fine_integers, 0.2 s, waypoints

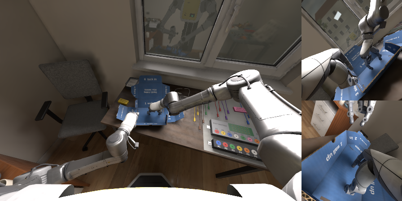R 590 -27 18, 16 0 -99, 4 100 1, 41, tips 12 10 133, 15 88 135, 7 47 74, -11 44 66. L 485 94 118, 56 -7 -83, -79 28 -55, 15, tips 15 -29 134, 16 -73 135, 7 -46 77, -11 -44 69. Base. Head 0 49. Camera 130 1 707, 66 0 -75, 0 -100 0
58986,-2656,1783,564,29851,94,4087,1206,1048,13343,1508,8809,13470,672,4700,7412,-1086,4396,6573,48522,9351,11841,-15707,21394,-5601,1454,1495,-2870,13434,1615,-7263,13539,729,-4626,7705,-1071,-4387,6855,0,0,0,-10,8492

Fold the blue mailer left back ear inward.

58824,-2949,753,558,29913,176,2556,1206,1348,13443,1608,8609,13570,670,4695,7462,-1087,4498,6555,50098,10156,12884,-14369,23100,-4855,1573,1461,-2876,13460,1575,-7266,13541,721,-4642,7848,-1074,-4345,7025,-3,-10,5,7,8494
